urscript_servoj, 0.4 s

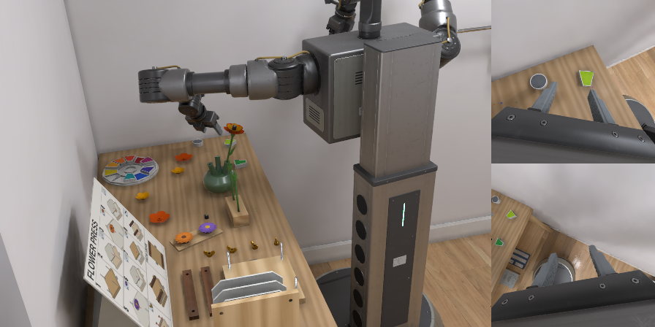R joints 139 20 -109 126 -62 14 -13, 467 -108 364, 37 10 -92, 48 -87 10, 59. L joints 90 69 -114 106 -30 1 -102, 540 369 85, 42 -44 -79, -72 -70 0, 59. Torso joints 675. Base. Camera -1322 848 962, 84 -27 -47, -34 -94 -6
servoj([2.4274, 0.3525, -1.9043, 2.1915, -1.0820, 0.2405, -0.2283]) # right
rq_move(118) # right
servoj([1.5667, 1.1973, -1.9917, 1.8515, -0.5165, 0.0125, -1.7739]) # left
rq_move(118) # left
set_torso([0.675])
set_base([0.000, 0.000, 0.0000])

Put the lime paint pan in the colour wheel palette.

servoj([2.4290, 0.3515, -1.9029, 2.1917, -1.0822, 0.2422, -0.2266]) # right
servoj([1.4978, 1.0114, -2.0104, 1.7868, -0.4297, -0.0219, -1.7699]) # left
